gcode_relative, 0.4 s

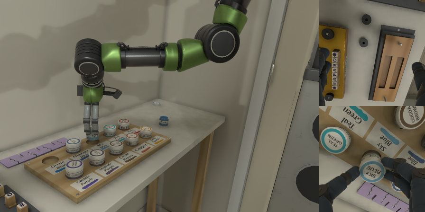R 463 46 67, -1 1 -100, -64 76 2, 33, tips 0 -26 144, 12 23 146, -12 24 146. L 409 640 118, -7 -8 -99, -100 -5 7, 126, tips 0 75 145, 12 -74 147, -12 -74 147. Base. Camera -63 523 378, 49 -81 -31, -84 -54 8

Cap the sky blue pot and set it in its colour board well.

T1 G91 G1 X0.3 Y0.1 Z-19.8 A0.2 B0.0 C0.0 S17.3
T2 G91 G1 X0.0 Y0.3 Z-0.2
